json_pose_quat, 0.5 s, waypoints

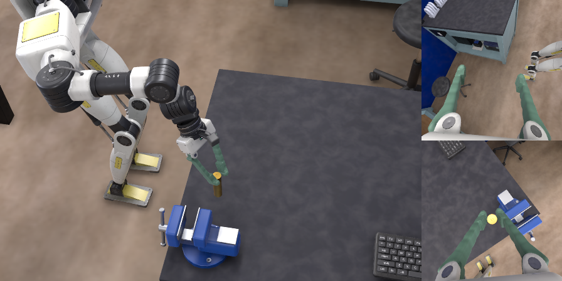R 628 -680 1147, 41 -20 -89, -45 -89 0, 22. L 327 448 1318, 38 -56 -73, -92 -20 -33, 124. Camera 887 -1603 2518, -17 59 -79, 98 21 -6
{"right": {"position": [0.628, -0.680, 1.147], "rotation": [0.053, 0.946, -0.223, 0.229], "gripper": 0.022}, "left": {"position": [0.327, 0.448, 1.318], "rotation": [0.084, 0.687, -0.628, 0.357], "gripper": 0.124}}

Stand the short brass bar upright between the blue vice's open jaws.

{"right": {"position": [0.560, -0.769, 1.146], "rotation": [0.066, 0.934, -0.265, 0.229], "gripper": 0.000}, "left": {"position": [0.327, 0.448, 1.317]}}
